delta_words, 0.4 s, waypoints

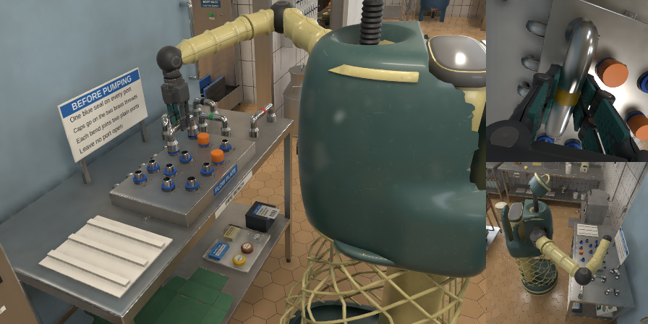R -261 617 1319, 1 100 0, 89 -1 -45, 27. Base. Camera 750, -3 51 86, 100 6 0

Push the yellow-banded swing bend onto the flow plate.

R left 1 down 6 near 1 tipaway 0 close 11 B500500500
